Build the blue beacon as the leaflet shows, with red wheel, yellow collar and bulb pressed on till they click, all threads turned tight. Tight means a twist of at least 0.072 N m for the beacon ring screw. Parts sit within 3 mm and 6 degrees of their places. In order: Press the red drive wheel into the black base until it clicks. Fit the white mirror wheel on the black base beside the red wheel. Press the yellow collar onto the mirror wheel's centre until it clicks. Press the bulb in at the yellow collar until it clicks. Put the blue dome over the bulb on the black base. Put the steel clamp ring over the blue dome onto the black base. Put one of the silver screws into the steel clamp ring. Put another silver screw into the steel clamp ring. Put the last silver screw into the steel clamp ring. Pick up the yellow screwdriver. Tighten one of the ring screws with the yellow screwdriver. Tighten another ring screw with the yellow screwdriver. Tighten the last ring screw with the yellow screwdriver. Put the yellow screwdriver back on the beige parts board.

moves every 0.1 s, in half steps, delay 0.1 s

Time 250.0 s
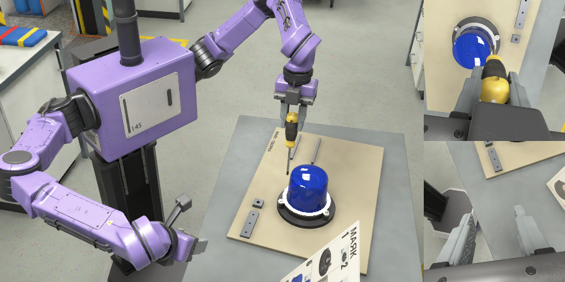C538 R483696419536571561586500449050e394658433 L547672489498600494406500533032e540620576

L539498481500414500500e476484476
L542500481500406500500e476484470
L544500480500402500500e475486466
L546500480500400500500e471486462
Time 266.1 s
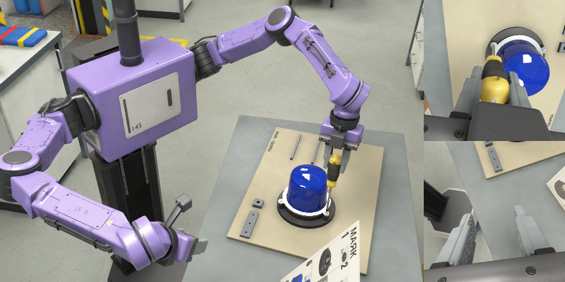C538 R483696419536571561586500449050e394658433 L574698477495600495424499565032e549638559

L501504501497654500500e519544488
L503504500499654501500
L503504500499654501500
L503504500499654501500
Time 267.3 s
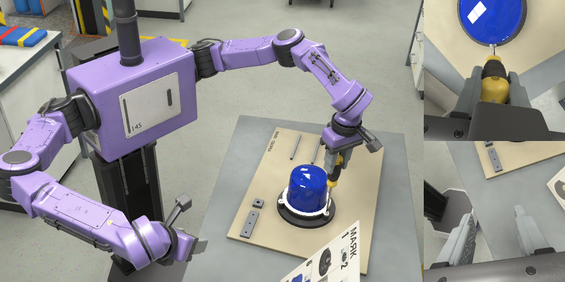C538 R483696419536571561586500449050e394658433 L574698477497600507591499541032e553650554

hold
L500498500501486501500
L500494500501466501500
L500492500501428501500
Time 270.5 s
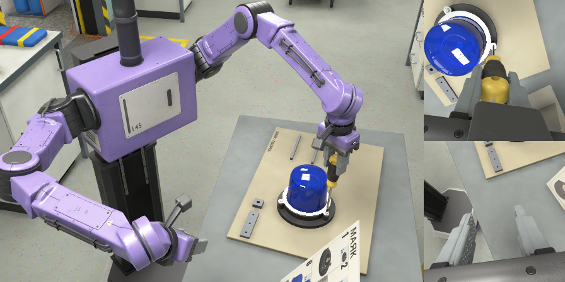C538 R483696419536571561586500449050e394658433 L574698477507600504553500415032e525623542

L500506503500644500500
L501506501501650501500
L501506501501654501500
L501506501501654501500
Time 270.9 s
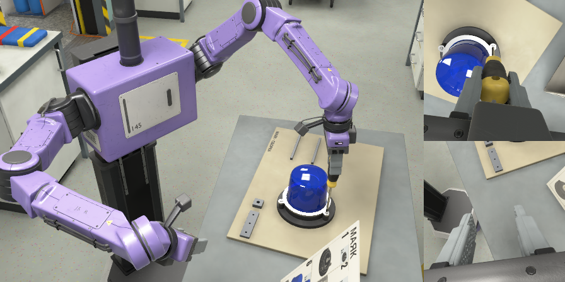C538 R483696419536571561586500449050e394658433 L574698477509600498481499402032e530622549

L500506503501654501500e560530546
L500506503501654501500
L501506501501654501500
L503504503501654501500e554548527
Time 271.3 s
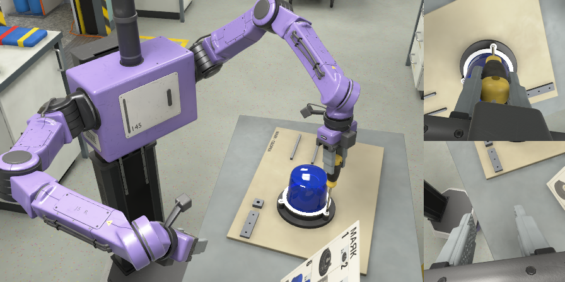C538 R483696419536571561586500449050e394658433 L573698477505600493414500448032e539625557

L503504503500654500500
L503504503500654500500
L503504503500654500500
L501504501500654500500e530552497
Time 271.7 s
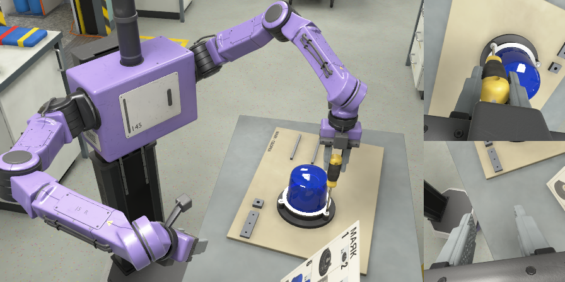C538 R483696419536571561586500449050e394658433 L574698477497600493408500538032e547634560

L503504500499654499500
L503504500500654500500
L503504500499654501500
L501504501499654501500
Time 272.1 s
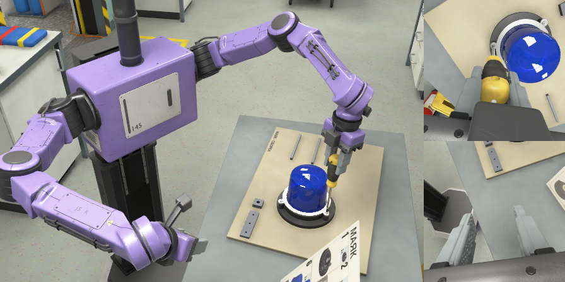C538 R483696419536571561586500449050e394658433 L574698477492600498466499594032e550641558

L501504501497654500500e514540485
L501504501497654500500
L503504500499652501500
L503504500499652501500
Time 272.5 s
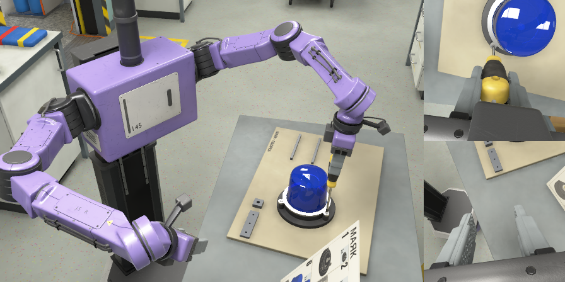C538 R483696419536571561586500449050e394658433 L574698477493600504538499593032e552645556

L501504499499646501500
L500504500500608500500e507526496
hold
hold
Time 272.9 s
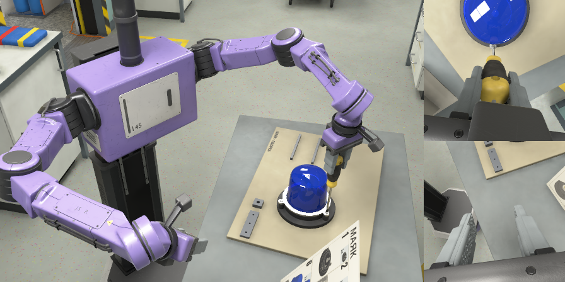C538 R483696419536571561586500449050e394658433 L574698477497600508589499545032e552649554

L503504500500510503500
hold
hold
hold
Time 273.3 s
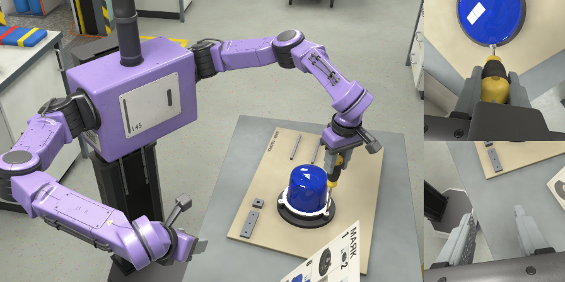C538 R483696419536571561586500449050e394658433 L574698477497600508592499539032e553650553

L501498501499486501500
L501494501501466501500
L501492501500428503500
L499492501501394501500
L499494501500370500500
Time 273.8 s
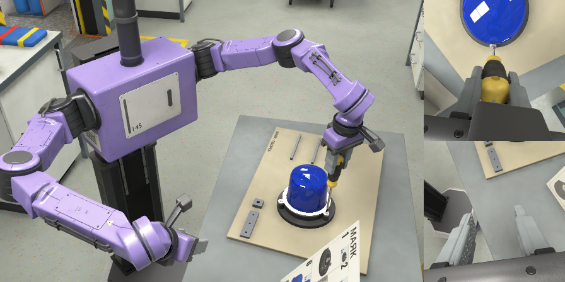C538 R483696419536571561586500449050e394658433 L574698477495600507581500559032e552648554

L499496501500358500500e498472518
L499496501500354500500
L501498501500354500500
L501500501501354501500e494470524
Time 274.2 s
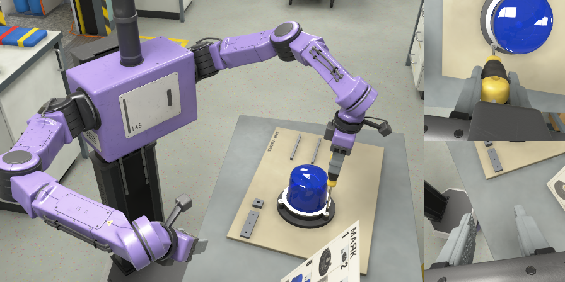C538 R483696419536571561586500449050e394658433 L574697477492600502527500596032e551645556

L501498501501354501500
L499498501501352501500
L499498501500352500500
L499498501500354500500e482460513
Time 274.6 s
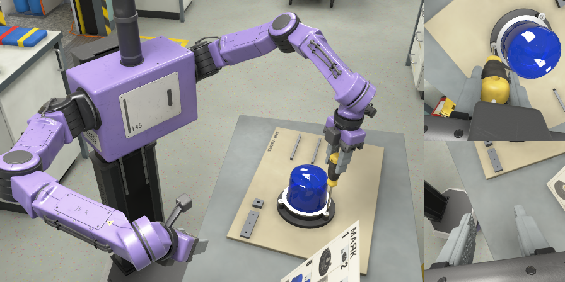C538 R483696419536571561586500449050e394658433 L574697477492600496449500586032e550639559

L500498500500354500500
L500500500500354500500
L500500500501352501500
L500498500500352500500
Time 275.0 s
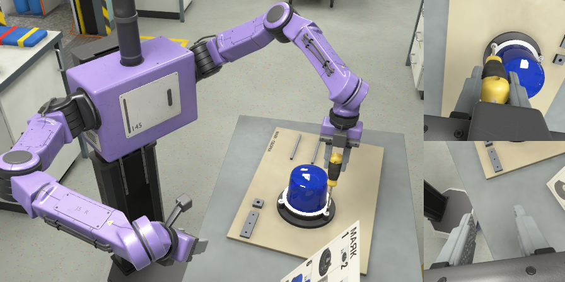C538 R483696419536571561586500449050e394658433 L574697477498600491403500522032e546632561

L500498500500354500500e455460476
L500498500500354500500
L499500501500354500500
L500500500500352500500
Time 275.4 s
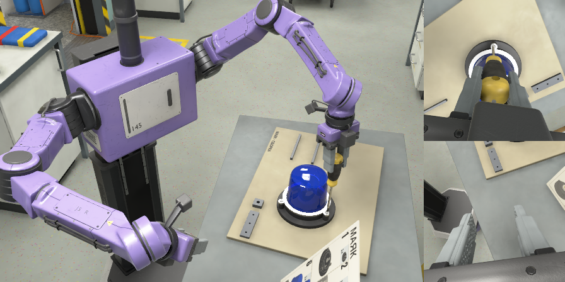C538 R483696419536571561586500449050e394658433 L574697477505600493416500445032e539625557

L500498500500352500500e449480455
L500498500500352500500
L501498501500354500500
L501498501500354500500
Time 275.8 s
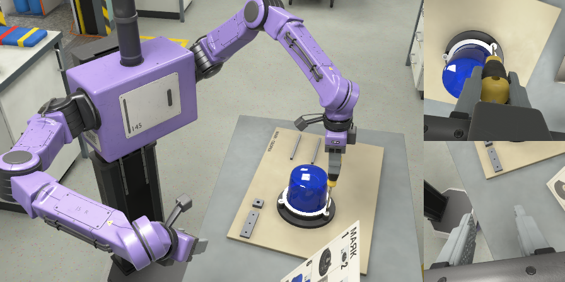C538 R483696419536571561586500449050e394658433 L574697477508600499483500402032e531622550

L500500500500362500500
L500504500501398499500
L499510499501448499500
L500510500500522500500e511502506
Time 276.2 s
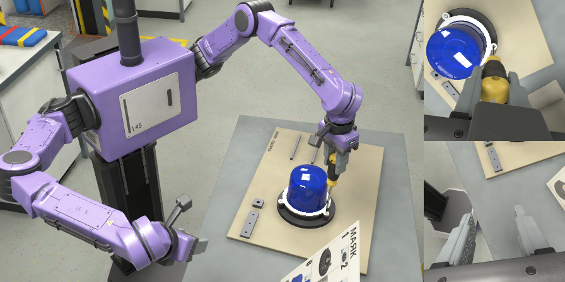C538 R483696419536571561586500449050e394658433 L574697477507600505554500416032e524622543

L500508503500584500500e527496530
L500506503500626500500e539496543
L500506503501644501500
L500506500501650501500
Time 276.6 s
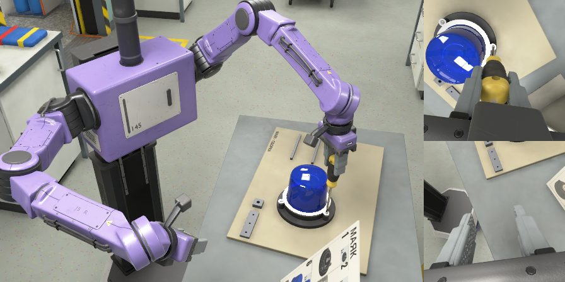C538 R483696419536571561586500449050e394658433 L574698477509600502530499405032e526622545

L500506500501652501500
L501506501501654501500e561522550
L500506503501654501500
L500504503501654501500
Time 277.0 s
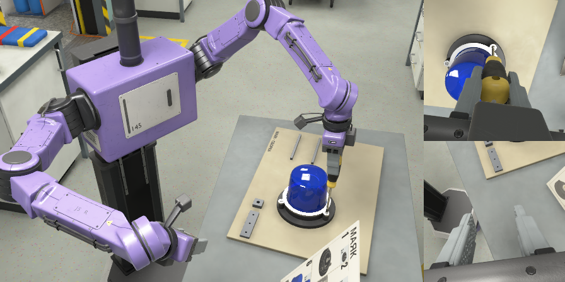C538 R483696419536571561586500449050e394658433 L574698477508600494443500418032e536624555

L503504503501654501500
L501504501500654500500e555550529
L501504501500654500500
L501504501500654500500
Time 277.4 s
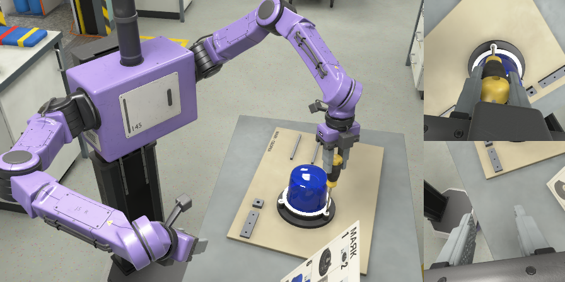C538 R483696419536571561586500449050e394658433 L574698477501600491401500487032e545630560

L503504503500654500500
L504504502500654500500e533552498
L501504501500654500500
L501504501499654501500
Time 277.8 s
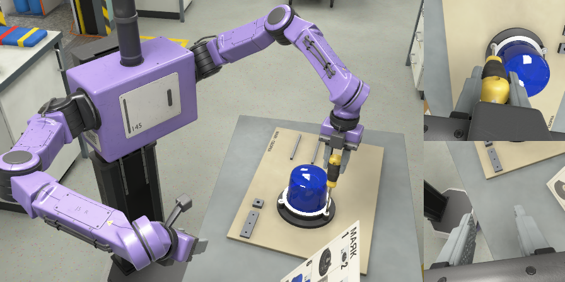C538 R483696419536571561586500449050e394658433 L574698477495600494424500565032e549638559

L501504501499654501500
L501504501499654501500
L501504501499654501500e510540481
L501504501499654501500
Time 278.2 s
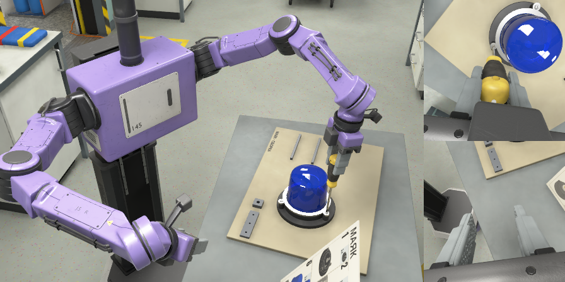C538 R483696419536571561586500449050e394658433 L574698477492600499487499599032e551642557

L501504501499654501500
L503504500499654501500
L501504499500646500500e506532492
L501504499500606500500
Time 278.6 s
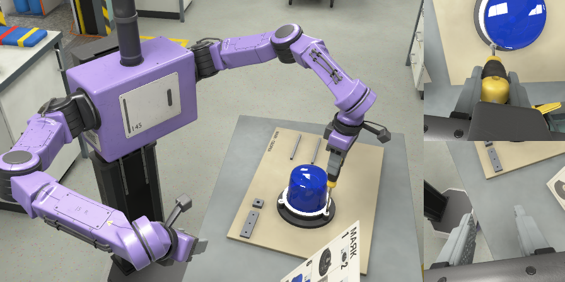C538 R483696419536571561586500449050e394658433 L574698477494600506564499577032e552647554

L500504500500562500500
hold
L501504501
hold
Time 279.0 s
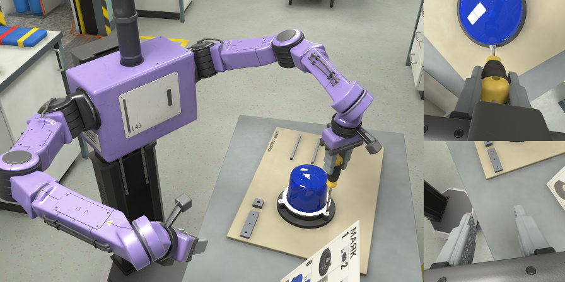C538 R483696419536571561586500449050e394658433 L574698477497600508591499540032e552650553

hold
L503498500501486501500
L503494500501466501500
L503492500501428501500
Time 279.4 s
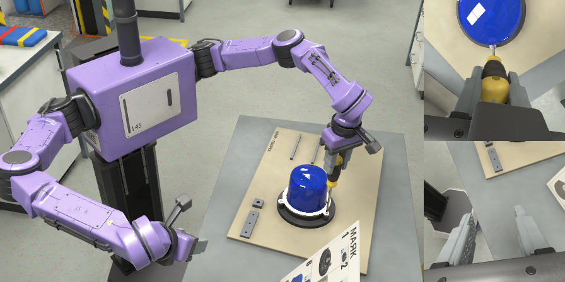C538 R483696419536571561586500449050e394658433 L574698477497600508591499540032e552650553

L501492501501394501500
L499494501500370500500e497476511
L499496501500358500500
L501496501500354500500
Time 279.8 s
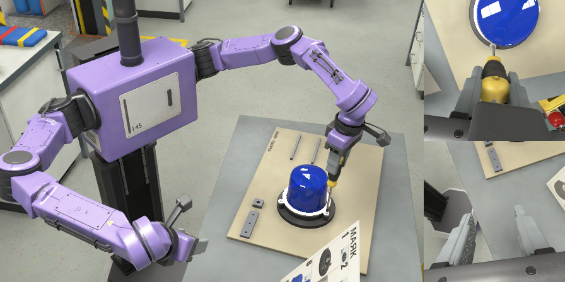C538 R483696419536571561586500449050e394658433 L574698477493600506562499578032e551647553

L501498501500354500500
L501498501500354500500e497470527
L499498501500354500500
L499498501499352501500
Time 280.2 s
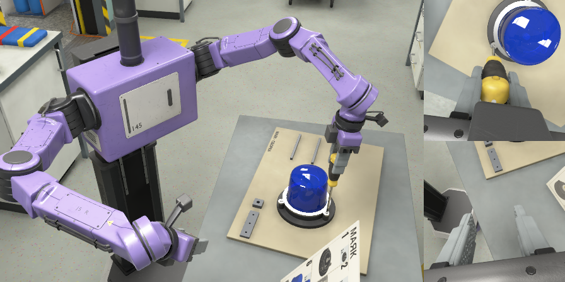C538 R483696419536571561586500449050e394658433 L574697477491600499487500599032e551642557

L499498501500352503500
L499500501500354503500
L499500501501354501500e475458509
L499500501500354500500
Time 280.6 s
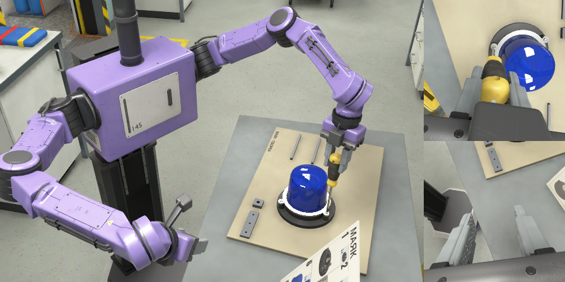C538 R483696419536571561586500449050e394658433 L574697477494600492419500559032e549636561

L497498500500354500500
L499498501500352500500
L500498500501352501500e452458473
L500498500501352501500
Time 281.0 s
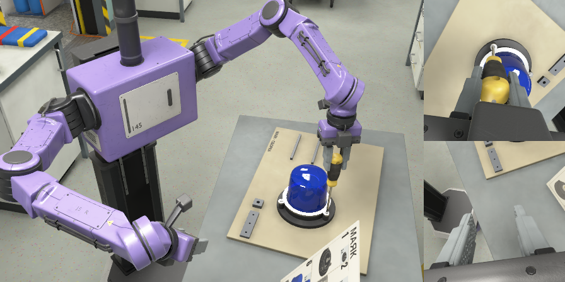C538 R483696419536571561586500449050e394658433 L574697477502600490402500482032e543628560

L500498500500354500500
L501498499500354500500
L500500500501354499500e446482452
L499498499500352500500
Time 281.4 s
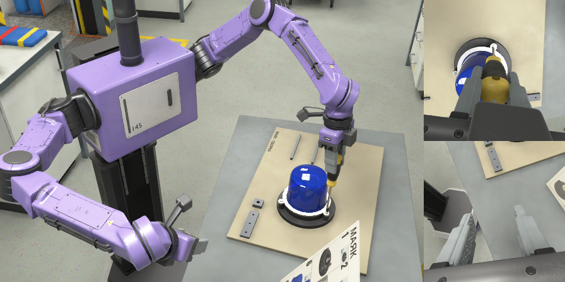C538 R483696419536571561586500449050e394658433 L574698477508600495445500417032e534622554

L500500500500352500500
L501500499500352500500
L501500499500362500500
L500504497501398499500
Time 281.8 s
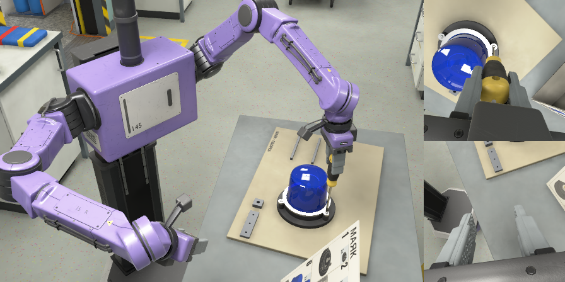C538 R483696419536571561586500449050e394658433 L574698477509600502523500403032e527621546

L499508499501450499500
L499510501500520500500e509500508
L500508503500578500500e524494530
L500506503500618500500
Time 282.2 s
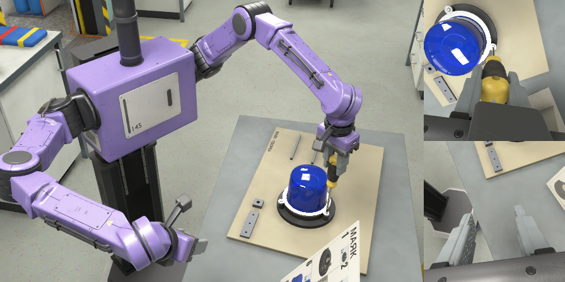C538 R483696419536571561586500449050e394658433 L574698477508599506558500418032e524623541

L500506503500636500500
L500506503501644501500
L500506503501646501500
L500504503501646501500e561520553
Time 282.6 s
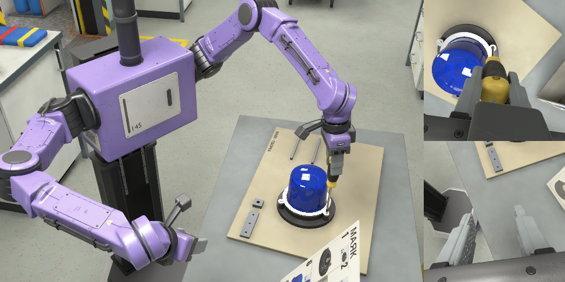C538 R483696419536571561586500449050e394658433 L574698477511599499495499400031e529621549

L500504503501646501500
L501504501501646501500
L503504503501646501500
L503504503501646501500
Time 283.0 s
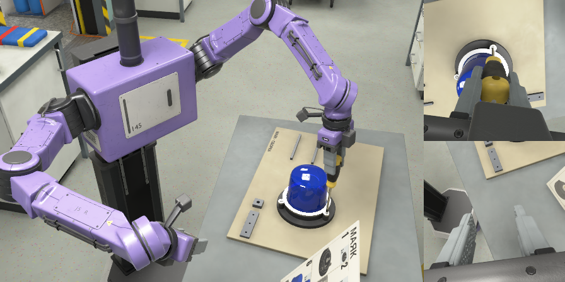C538 R483696419536571561586500449050e394658433 L573698477507599492425500434031e537624557

L503504503500646500500e553550523
L503504503500646500500
L503504503500644500500
L503504503500646500500
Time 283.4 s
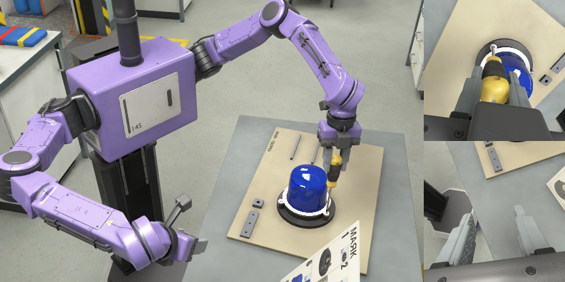C538 R483696419536571561586500449050e394658433 L574698477498600491401500516031e547633561

L501504501500646500500e529550493
L503504500499646499500
L503504500499646499500
L503504500500646500500
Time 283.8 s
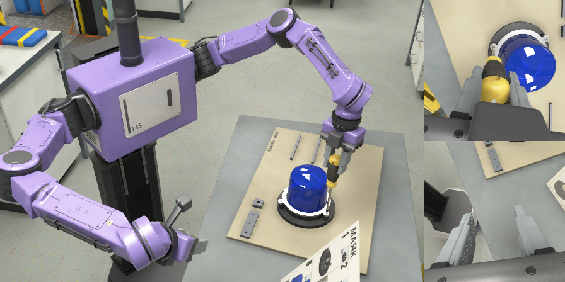C538 R483696419536571561586500449050e394658433 L574698477493600494434500575031e550638560

L503504500499640499500
L503504500499604499500
hold
hold
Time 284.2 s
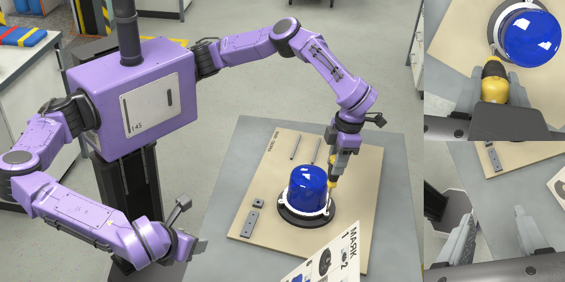C538 R483696419536571561586500449050e394658433 L574698477491600501501499600031e551643556

hold
L503504500500506500500
hold
hold
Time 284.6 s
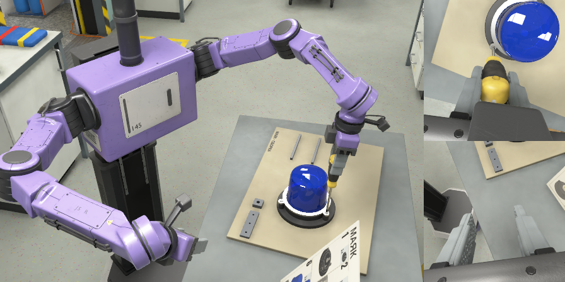C538 R483696419536571561586500449050e394658433 L574698477490600501511500599031e551644556

hold
L501502501500492500500
L501502501500482500500e504502507
L501500501500480500500
